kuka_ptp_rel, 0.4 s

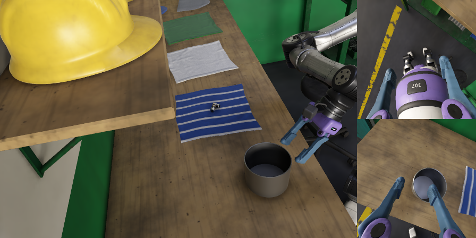R joints 74 39 -64 91 -142 97 -105, 643 -315 190, 53 -37 -77, -57 -82 -1, 55. L joints 112 3 -82 91 -68 99 -90, 373 -55 303, 0 0 -100, 0 -100 0, 100. Torso joints 245. Camera 1193 -126 812, -51 -56 -65, -63 76 -16

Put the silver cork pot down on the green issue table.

R: PTP_REL {A1 1.19, A2 0.00, A3 -0.32, A4 0.34, A5 0.76, A6 0.83, A7 0.22}
L: PTP_REL {A1 0.11, A2 0.02, A3 0.09, A4 -0.01, A5 0.09, A6 0.08, A7 0.02}
SET_torso({t1 -1.0})
